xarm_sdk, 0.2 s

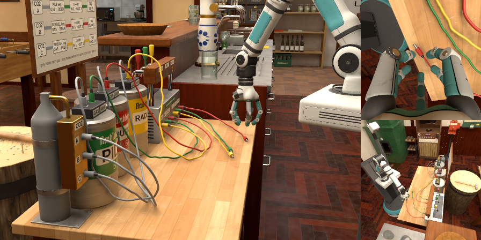R 460 -10 79, -7 8 -99, 65 -76 -10, 49, tips 0 -32 147, 31 -10 147, 19 26 147, -19 26 147, -31 -10 147. Base. Camera -279 1492 547, 56 -79 -27, -82 -58 0
arm.set_servo_cartesian([459.8, -9.6, 79.0, -174.1, 0.0, 40.5])
arm.set_gripper_position(262)
arm.move_thumb(0.0, -32.4, 146.7)
arm.move_index(31.3, -10.3, 146.7)
arm.move_middle(19.1, 26.2, 146.6)
arm.move_ring(-18.9, 26.1, 147.0)
arm.move_little(-30.9, -10.4, 146.9)
base.move(0.0, 0.0, 0.0)

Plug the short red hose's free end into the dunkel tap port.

arm.set_servo_cartesian([457.6, -8.0, 66.8, -173.7, -0.1, 39.0])
arm.set_gripper_position(261)
arm.move_thumb(0.0, -33.0, 146.7)
arm.move_index(30.8, -10.3, 146.7)
arm.move_ring(-19.0, 26.2, 147.0)
arm.move_little(-30.8, -10.0, 146.9)
base.move(0.1, 0.1, 0.0)
